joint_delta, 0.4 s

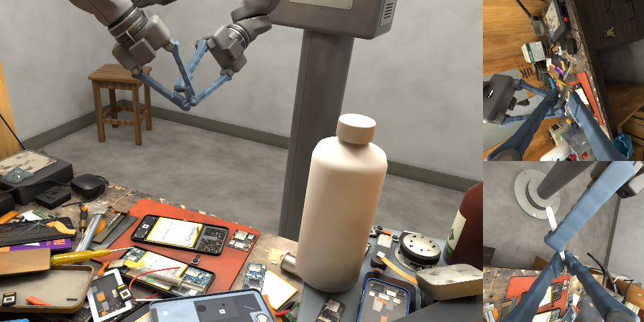R joints 75 11 -66 45 149 -132 44, 586 -41 188, -45 40 -80, -50 63 59, 0. L joints 117 -17 -138 111 -161 84 12, 552 -72 189, 87 -4 -50, -45 39 -80, 20. Camera 1162 446 455, -75 -47 -47, -55 83 6

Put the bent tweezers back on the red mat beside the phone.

R500495501496492500490500 L546500530578508543515540
